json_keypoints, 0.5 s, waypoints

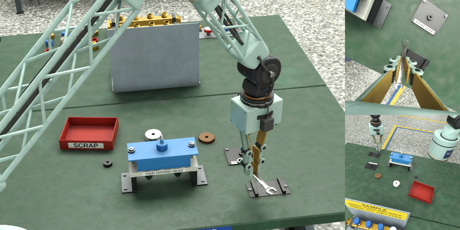R -133 -771 97, 0 0 -100, -27 -96 0, 12. Base. Camera -879 233 1137, 60 -56 -57, -69 -72 -3
{"arm": {"points": [-132.8, -770.9, 217.3, -128.5, -755.9, 97.2, -136.9, -786.6, 97.3]}, "base": [0.0, 0.0, 0.000]}

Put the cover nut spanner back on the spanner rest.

{"arm": {"points": [-140.3, -784.7, 203.8, -141.3, -775.5, 83.7, -139.2, -795.4, 83.8]}, "base": [0.2, 0.3, 0.001]}
